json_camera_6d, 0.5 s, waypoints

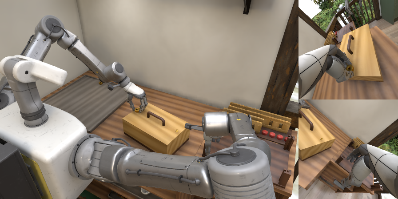R 241 184 939, 2 82 57, 41 -53 74, 70, tips 12 8 134, 25 94 136, 6 94 135, -11 94 131. L -64 50 1229, 2 82 57, -97 -12 20, 19, tips 16 -33 134, 23 -69 135, 6 -67 135, -11 -64 131. Base. Camera 866, -2 -82 -57
{"right": {"position": [0.241, 0.184, 0.939], "rotation": [-0.912, -0.221, 0.345, 0.410, -0.526, 0.745], "gripper": 0.070, "thumb": [0.012, 0.008, 0.134], "index": [0.025, 0.094, 0.136], "middle": [0.006, 0.094, 0.135], "ring": [-0.011, 0.094, 0.131]}, "left": {"position": [-0.064, 0.050, 1.229], "rotation": [-0.233, 0.557, -0.797, -0.972, -0.118, 0.202], "gripper": 0.019, "thumb": [0.016, -0.033, 0.134], "index": [0.023, -0.069, 0.135], "middle": [0.006, -0.067, 0.135], "ring": [-0.011, -0.064, 0.131]}, "base": [0.000, 0.000, 0.000]}

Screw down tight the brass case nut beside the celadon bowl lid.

{"right": {"position": [0.241, 0.184, 0.939], "rotation": [-0.912, -0.221, 0.345, 0.410, -0.527, 0.745], "gripper": 0.070, "thumb": [0.011, 0.007, 0.134], "index": [0.025, 0.094, 0.136], "middle": [0.006, 0.093, 0.135], "ring": [-0.011, 0.094, 0.131]}, "left": {"position": [-0.063, 0.050, 1.228], "rotation": [-0.246, 0.555, -0.795, -0.969, -0.126, 0.212], "gripper": 0.022, "thumb": [0.016, -0.032, 0.134], "index": [0.024, -0.071, 0.136], "middle": [0.006, -0.069, 0.135], "ring": [-0.011, -0.066, 0.131]}, "base": [0.000, 0.000, 0.000]}
